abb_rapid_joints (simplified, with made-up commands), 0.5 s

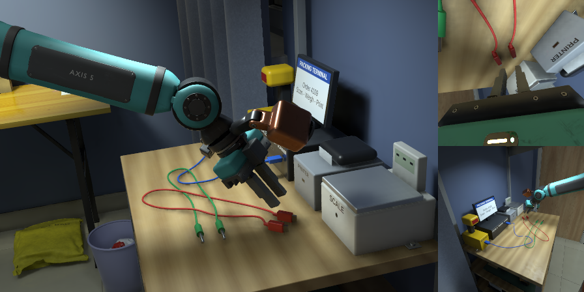R joints 15 6 105 -8 34 43, 798 -211 885, 53 -22 -82, 71 65 28, 20. Camera 499 -1044 1338, 22 90 -37, 96 -27 -9
MoveAbsJ [14.6,6.2,104.9,-8.5,34.3,42.8], v10, fine, tool0;
g_MoveTo 19.7;

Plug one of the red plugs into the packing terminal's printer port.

MoveAbsJ [14.4,6.4,105.3,-9.0,33.7,43.4], v20, fine, tool0;
